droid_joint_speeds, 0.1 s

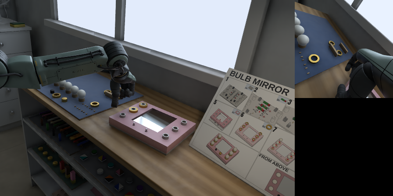R joints 22 6 94 30 -76 -52, 572 -76 58, 1 1 -100, 87 49 2, 28, tips 22 24 129, 22 89 130, 8 52 89, -14 48 80. Torso joints 691. Base. Camera -21 -716 498, 69 58 -43, 67 -74 9

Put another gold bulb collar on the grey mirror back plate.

[-0.50, -0.41, 0.45, -0.58, 0.44, 1.19, 0.77, 0.000, 0.000, 0.000, 0.000, 0.000, 0.000, 0.000, 0.000, 0.000, 0.000, 0.000, 0.000, 0.000, 0.000, 0.000, 0.00]
